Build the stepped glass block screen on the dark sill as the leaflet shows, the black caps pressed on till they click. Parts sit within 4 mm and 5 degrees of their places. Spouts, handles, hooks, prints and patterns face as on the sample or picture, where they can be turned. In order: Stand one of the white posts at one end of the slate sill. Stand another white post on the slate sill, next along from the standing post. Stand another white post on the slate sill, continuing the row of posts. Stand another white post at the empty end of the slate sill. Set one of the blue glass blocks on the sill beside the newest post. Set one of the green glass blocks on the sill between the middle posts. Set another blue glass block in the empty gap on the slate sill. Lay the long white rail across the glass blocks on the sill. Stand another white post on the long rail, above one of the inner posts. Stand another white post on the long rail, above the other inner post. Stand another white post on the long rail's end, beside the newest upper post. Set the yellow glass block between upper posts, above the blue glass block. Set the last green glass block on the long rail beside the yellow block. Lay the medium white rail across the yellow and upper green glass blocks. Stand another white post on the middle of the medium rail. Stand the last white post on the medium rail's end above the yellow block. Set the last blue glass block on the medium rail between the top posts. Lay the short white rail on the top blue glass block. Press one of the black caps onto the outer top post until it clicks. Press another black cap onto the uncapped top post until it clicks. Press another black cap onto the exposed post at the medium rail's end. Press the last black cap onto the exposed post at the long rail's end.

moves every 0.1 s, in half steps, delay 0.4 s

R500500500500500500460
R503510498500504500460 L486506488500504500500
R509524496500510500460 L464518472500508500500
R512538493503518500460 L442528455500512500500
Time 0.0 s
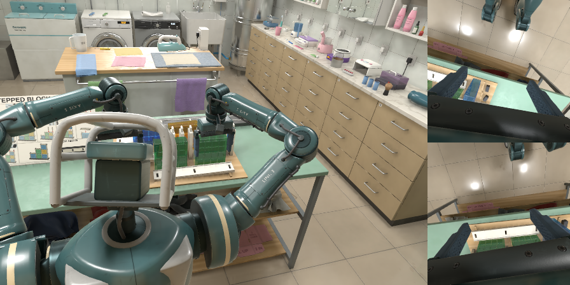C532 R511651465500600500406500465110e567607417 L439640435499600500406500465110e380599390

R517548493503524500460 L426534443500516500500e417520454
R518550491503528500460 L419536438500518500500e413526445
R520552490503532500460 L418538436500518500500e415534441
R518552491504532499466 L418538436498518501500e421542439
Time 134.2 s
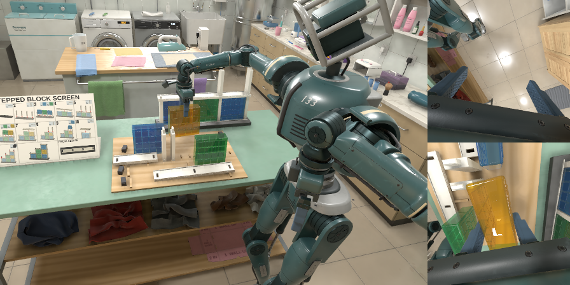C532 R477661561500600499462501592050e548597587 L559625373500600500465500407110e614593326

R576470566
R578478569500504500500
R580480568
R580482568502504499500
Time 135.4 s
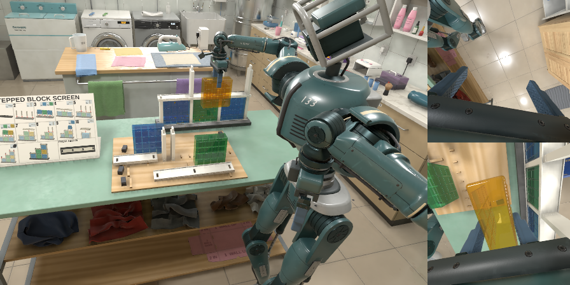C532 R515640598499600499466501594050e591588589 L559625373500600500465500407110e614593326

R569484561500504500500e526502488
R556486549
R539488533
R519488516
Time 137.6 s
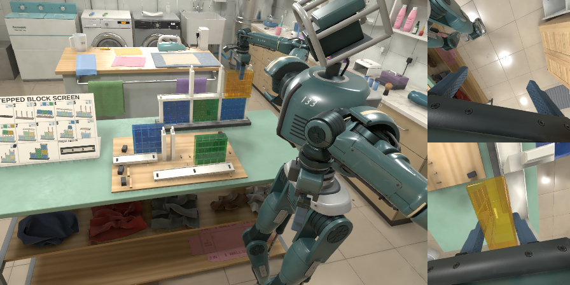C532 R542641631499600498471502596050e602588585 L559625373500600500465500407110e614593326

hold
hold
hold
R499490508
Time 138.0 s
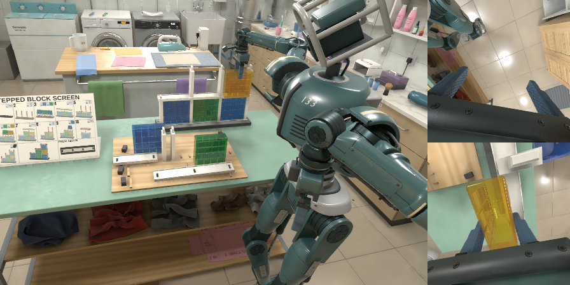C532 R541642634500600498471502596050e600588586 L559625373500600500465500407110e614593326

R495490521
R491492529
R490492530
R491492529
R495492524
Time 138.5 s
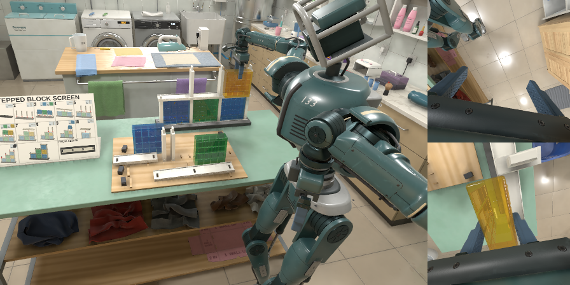C532 R541642635500600498472502596050e599588586 L559625373500600500465500407110e614593326

R498492514e485512506
R498492507e491512504
R498496501e497502500
R500500497e500496497
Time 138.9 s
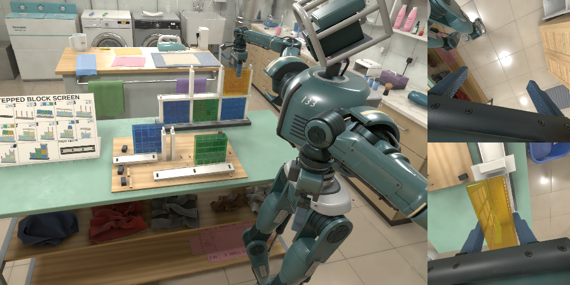C532 R539642641500600498471502596050e592588588 L559625373500600500465500407110e614593326

R500500497
R502500499
R500498497
R500496497
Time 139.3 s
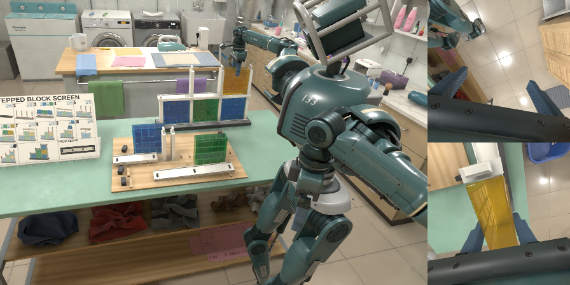C532 R538642644500600499472501596050e590590589 L559625373500600500465500407110e614593326

hold
hold
R502492499
hold
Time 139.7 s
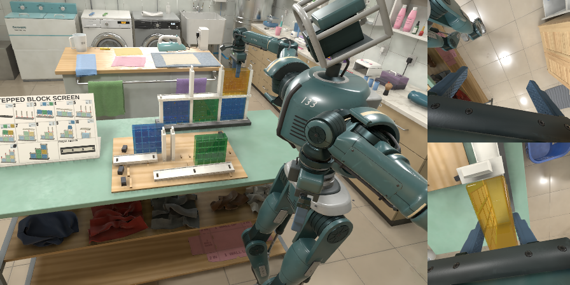C532 R538643644500600499472501596050e590590589 L559625373500600500465500406110e613593326

hold
hold
R499500498500500500522
R499502498
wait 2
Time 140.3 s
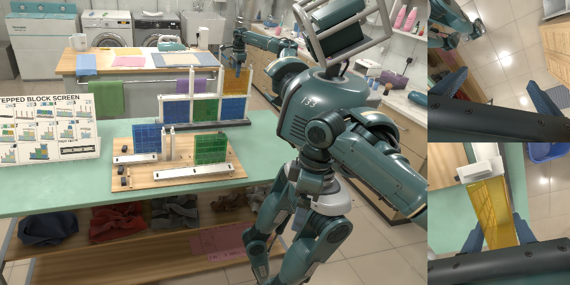C532 R539643644500600499471501596050e590590589 L559625373500600500465500407110e613593326

R500502500
hold
R500492500
R500472500
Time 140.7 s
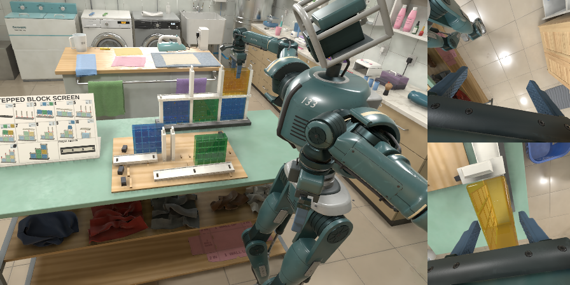C532 R538644644500600499471501596072e590590589 L559625373500600500465500407110e613593326

R500452500
R502442499
R498446494
R497458485
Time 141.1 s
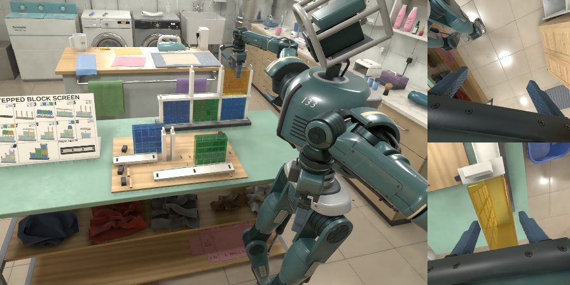C532 R538642644500600498471501596072e590589589 L559625373500600500465500407110e613593326

R494474472
R488486454e528500491
R483494433e537508490
R478504412
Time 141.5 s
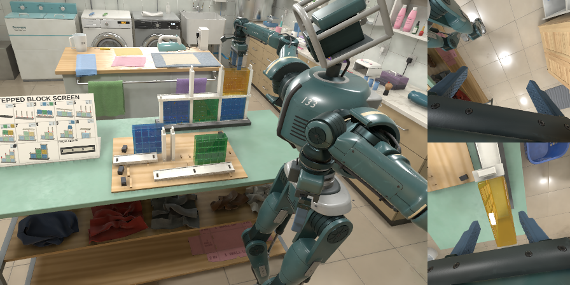C532 R538631643500600499472501596072e589586589 L559625373500600500465500407110e613593326

R474514400
R472522394
R473526396
R473532399498502501500e518510494
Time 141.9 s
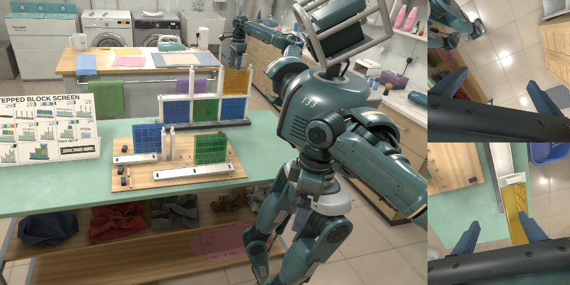C532 R536628631500600499472501596072e594585587 L559625373500600500465500407110e613593326

R471538400e509512498
R471540403e497508502
R469544401e489506505
R472548404500500500500e482506509
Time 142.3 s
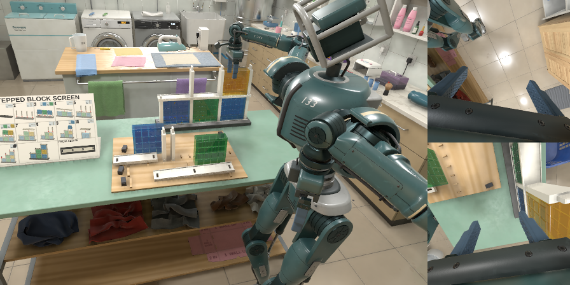C532 R531632611500600499472501596072e601585585 L559625373500600500465500407110e613593326

R471550407e474504512
R471552407e461504514
R472554409e452506516
R471554410e437508516
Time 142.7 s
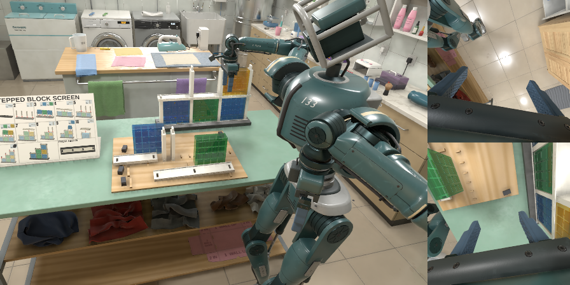C532 R525642586499600499472501596072e601587585 L559625373500600500465500407110e613593326

R470556408498502501500e427510516
R471558410e422514515
R473556413e413522510
R473554416500500500500e405522505
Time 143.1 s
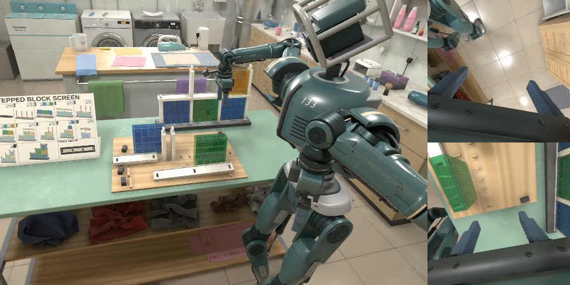C532 R520653566500600499472500596072e593588588 L559625373500600500465500407110e613593326

R474548425
R481536440
R489524461
R495512484
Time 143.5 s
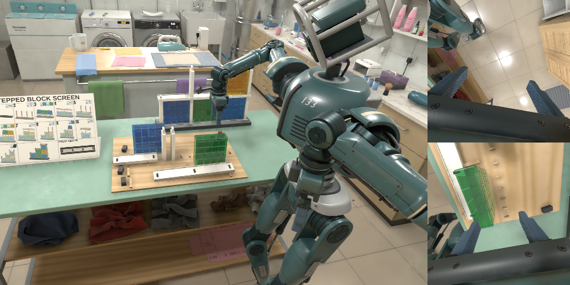C532 R514665546499600499473500596072e575591591 L559625373500600500465500407110e613593326

hold
hold
hold
hold
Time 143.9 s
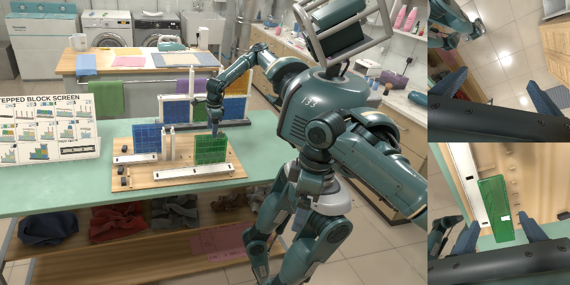C532 R511672535500600500473500596072e559595590 L559625373500600500465500407110e613593326

hold
R500500503
hold
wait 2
R498516501
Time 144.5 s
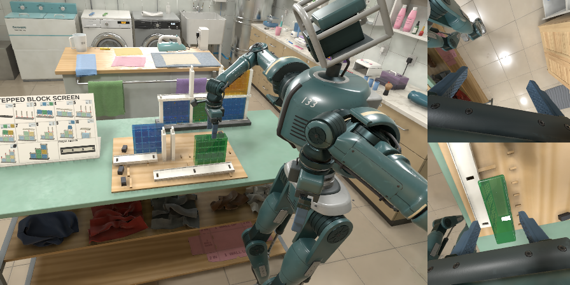C532 R511672535499600499473500596072e559596590 L559625373500600500465500407110e613593326

R498532501
R498544501
R500548500
R500542500
R500530500500500500460
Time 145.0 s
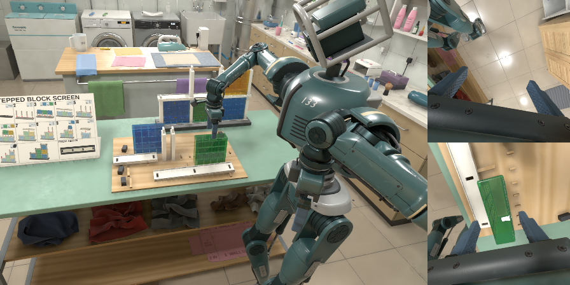C532 R511673535499600499473500596072e559596590 L559625373500600500465500407110e613593326

R500516500500500500460
R500506500500500500460
R500500500500500500460
R500500500500500500460
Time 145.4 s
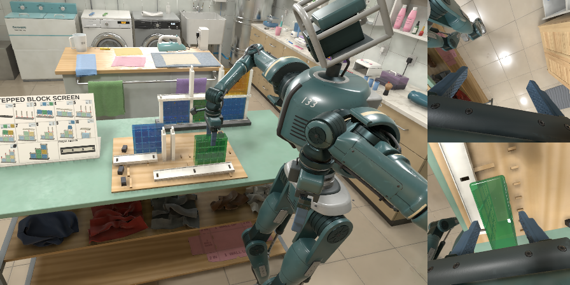C532 R510683535500600499473501596072e555597589 L559625373500600500465500407110e613593326

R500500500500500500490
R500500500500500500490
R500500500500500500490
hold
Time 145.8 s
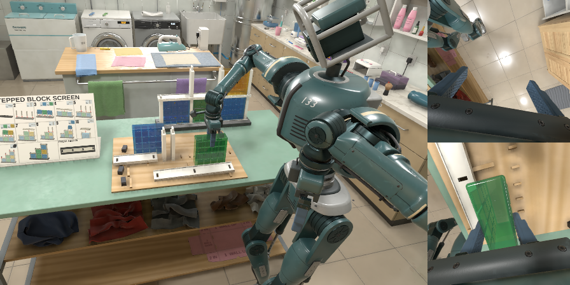C532 R510685536500600499473501596050e554598589 L559625373500600500465500407110e613593326

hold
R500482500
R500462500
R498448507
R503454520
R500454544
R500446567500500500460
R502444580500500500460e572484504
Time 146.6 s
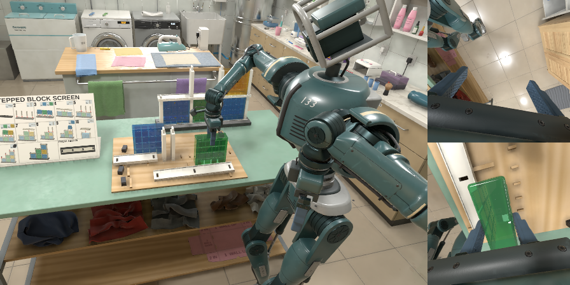C532 R510682536500600499473501596050e555597589 L559625373500600500464500407110e613593326

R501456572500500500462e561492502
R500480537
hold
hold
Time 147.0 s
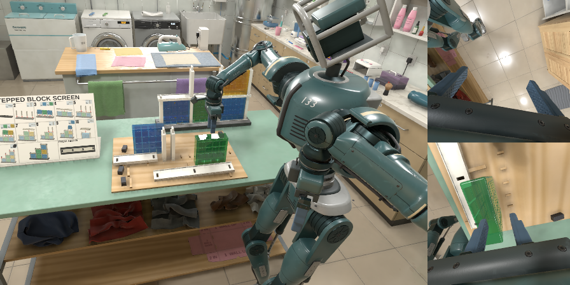C532 R510671544500600499473501596038e566593591 L559625373500600500465500407110e613593326

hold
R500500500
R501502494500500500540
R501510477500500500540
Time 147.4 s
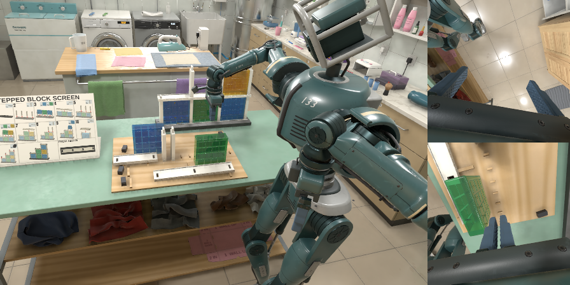C532 R510665554500600499473501596002e574592591 L559625373500600500465500406110e613593326

R501518454500500500540
R501526434500500500540
R501528430500498500540
R501524440500498500540
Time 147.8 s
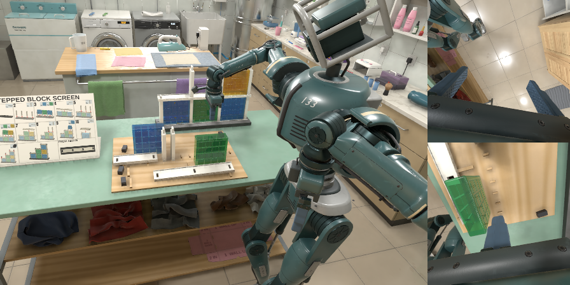C532 R510665554500600499473501596000e573592591 L559625373500600500465500407110e613593326

R502516459500500500538
R502508479
hold
hold
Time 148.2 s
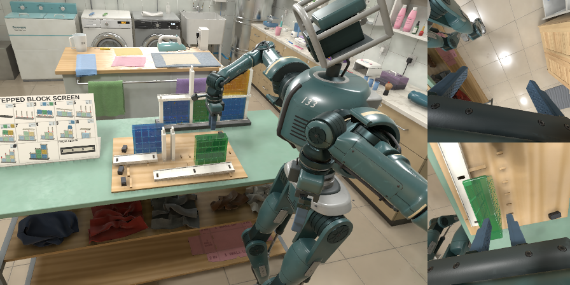C532 R511669543499600499473501596029e564594590 L559625373500600500465500407110e613593326

hold
hold
hold
hold
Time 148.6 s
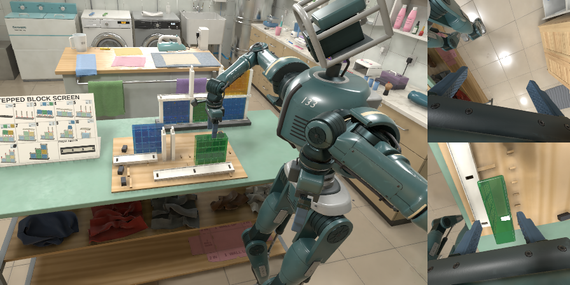C532 R511672536499600500472500596070e559595590 L559625373500600500464500407110e613593326

R500516500
R501534502
R500544500
R500548500
R500540500
R500530500500500500460
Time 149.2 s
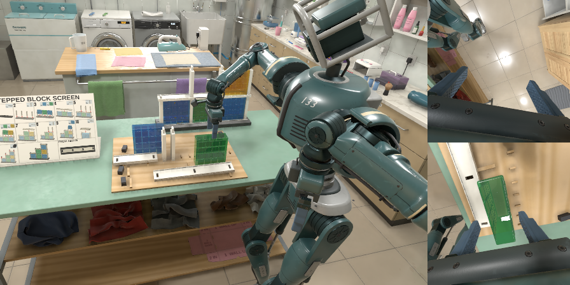C532 R511674536500600499472500596072e559595590 L559625373500600500465500407110e613593326

R500516500500500500460
R500508500500500500460
R500502500500500500460
R500500500500500500460
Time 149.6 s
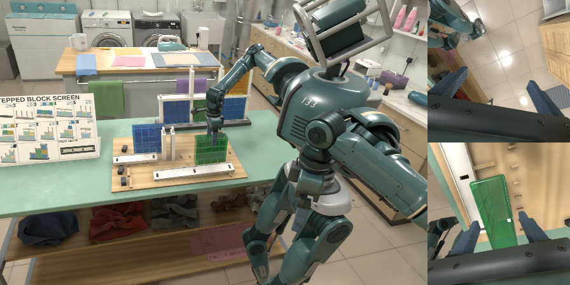C532 R511683536500600499472501596072e555597589 L559625373500600500465500407110e613593326

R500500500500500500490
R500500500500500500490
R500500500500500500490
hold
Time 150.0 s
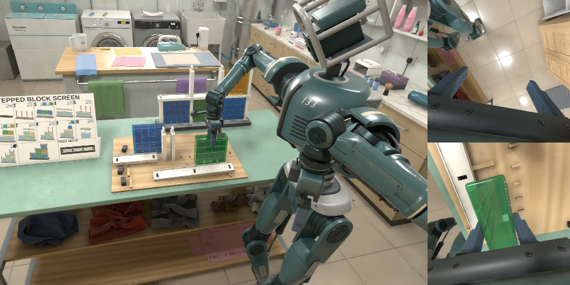C532 R511685536500600499473501596050e554598589 L559625373500600500465500407110e613593326

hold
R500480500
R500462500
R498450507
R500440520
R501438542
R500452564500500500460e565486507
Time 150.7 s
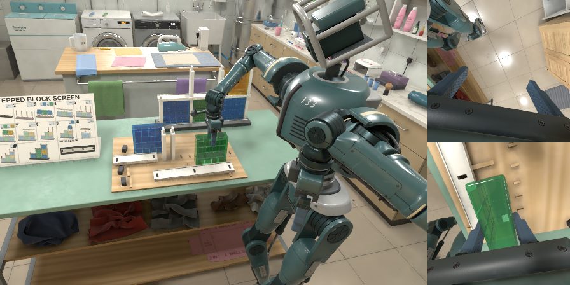C532 R511684536500600499473501596050e555597589 L559625373500600500465500407110e613593326

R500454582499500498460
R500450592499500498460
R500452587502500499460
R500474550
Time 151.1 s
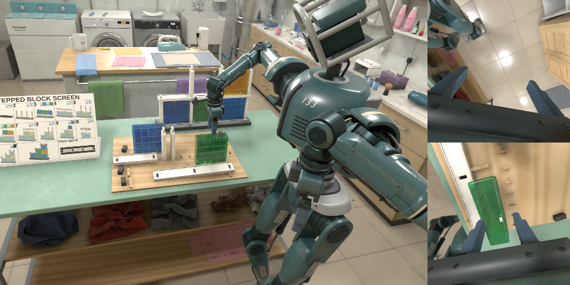C532 R511671542499600499472501596052e563593590 L559625373500600500465500407110e613593326

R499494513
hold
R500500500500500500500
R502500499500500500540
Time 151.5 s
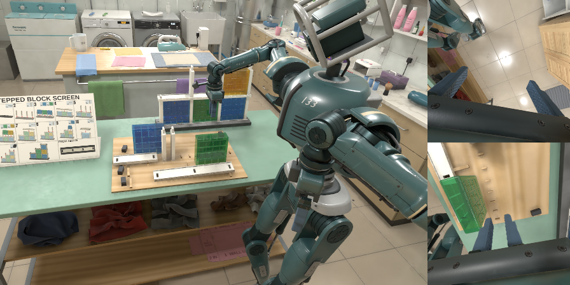C532 R510662560500600499472501596018e577590591 L559625373500600500464500407110e613593326

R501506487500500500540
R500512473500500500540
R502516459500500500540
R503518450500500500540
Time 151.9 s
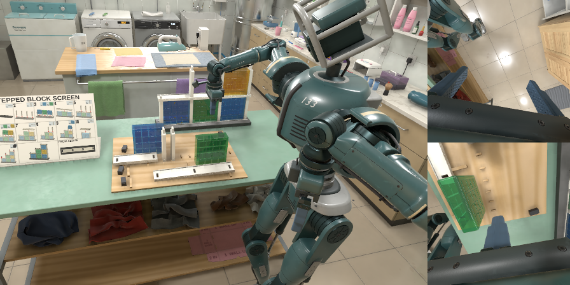C532 R510662561500600499472501596000e578590591 L559625373500600500465500407110e613593326

R502518452500498500540
R502514462500498500536
R502508479500500500500
hold
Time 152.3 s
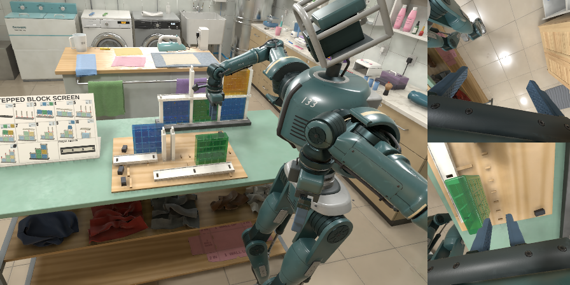C532 R511664554500600499472501596032e575590591 L559625373500600500465500407110e613593326

hold
R500500500
R499502498
R499506488
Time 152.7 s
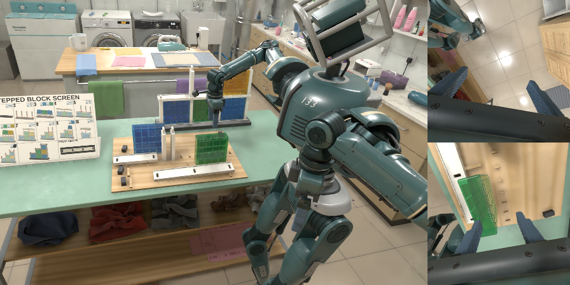C532 R511667547500600499472501596068e570592591 L559625373500600500465500407110e613593326

R501512477
R500518466
R499522458
R500520463
R501516472
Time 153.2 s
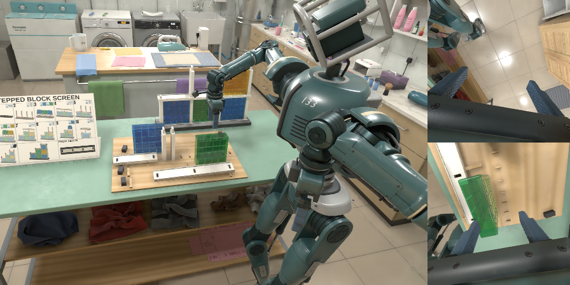C532 R511667546500600499472501596072e569592591 L559625373500600500465500407110e613593326

R501508484
hold
hold
R500520500500498500500
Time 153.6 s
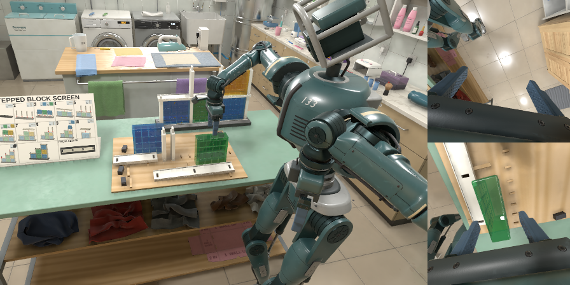C532 R511671539500600499472501596072e562594590 L559625373500600500465500407110e613593326

R500542500
R500558500
R500562500
R500552500
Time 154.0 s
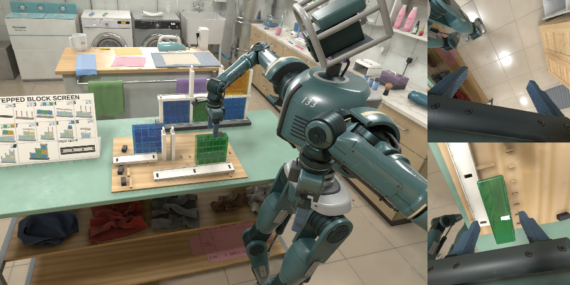C532 R512672537500600499472501596072e560594590 L559625373500600500465500407110e613593326

R500536500500500500460
R500520500500500500460
R500508500498500501460
R500502500501500502460
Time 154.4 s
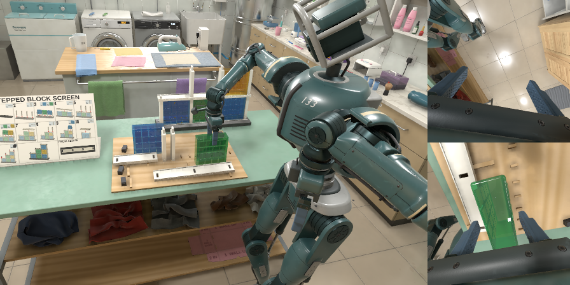C532 R512682536500600499471501596072e556597589 L559625373500600500465500407110e613593326

R501500502501500502460
R500500500500500500490
R500500500500500500490
R500500500500500500490
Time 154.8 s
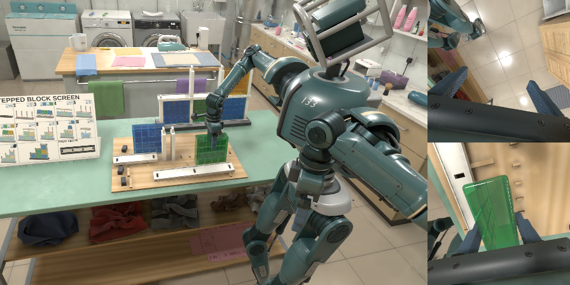C532 R511689536500600499471501596054e553598589 L559625373500600500465500407110e613593326

hold
hold
R502496499
R502492499
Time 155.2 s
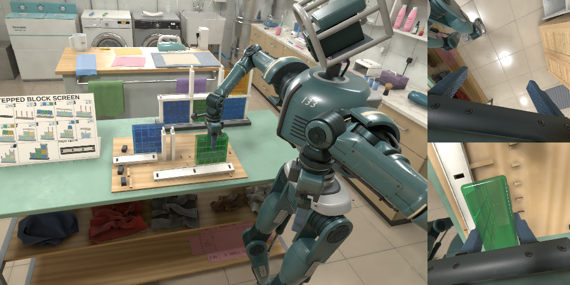C532 R511689536500600499471501596050e554598589 L559625373500600500465500407110e613593326

R502484499
R499476498
R499472498
R499466498
R499472498
hold
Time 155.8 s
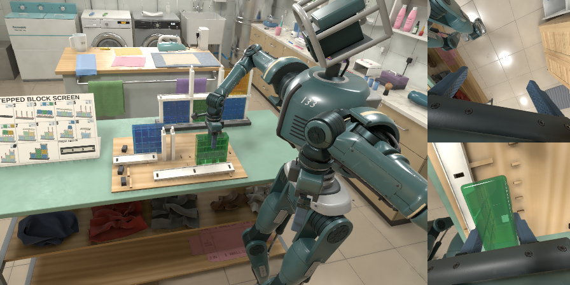C532 R512688537500600499471501596050e554598589 L559625373500600500465500407110e613593326

R500494500
hold
R501492502
R501484514
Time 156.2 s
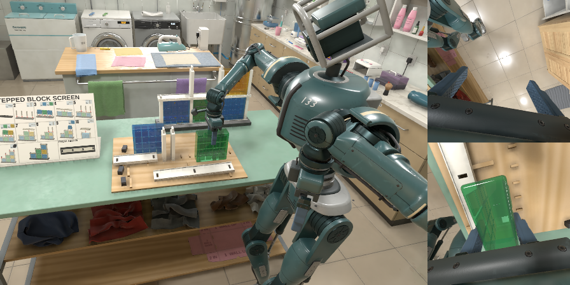C532 R512683536500600499471501596050e556596589 L559625373500600500465500407110e613593326

R501474532
R500466550e546486506
R500460564
R500452577
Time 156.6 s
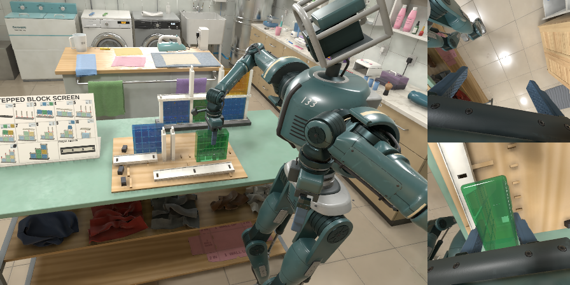C532 R511683537500600499471501596050e556596589 L559625373500600500465500407110e613593326

R500448584
R500446587
R498448586e546490496
R497446584e539496496
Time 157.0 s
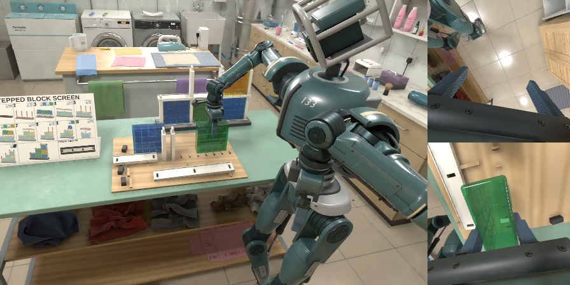C532 R511677549500600498471501596050e565593591 L559625373500600500465500407110e613593326

R496446585e532496496
R496446585e525496497
R496444585
R494442584
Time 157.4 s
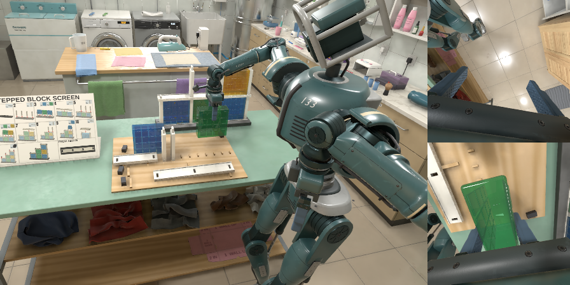C532 R510669565500600498471502596050e578589590 L559625373500600500465500407110e613594326

R493444582
R492444583
R492446580
R493450572e482506503
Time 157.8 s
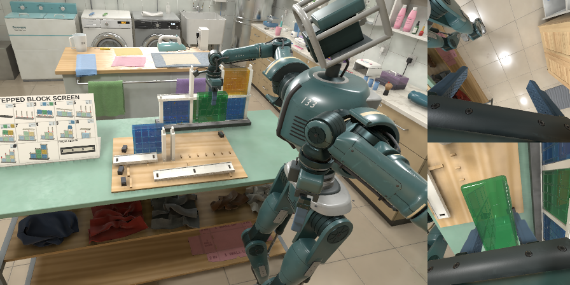C532 R509657586500600498471502596050e583588590 L559625373500600500465500407110e613594326

R495456561e482510503
R496464545
R496472532
R499482516
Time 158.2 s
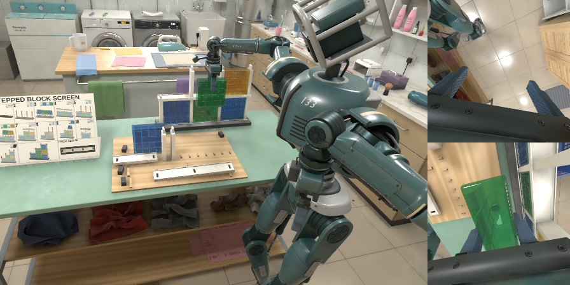C532 R507648603500600499471501596050e581588590 L559625373500600500465500407110e613594326

hold
hold
hold
hold
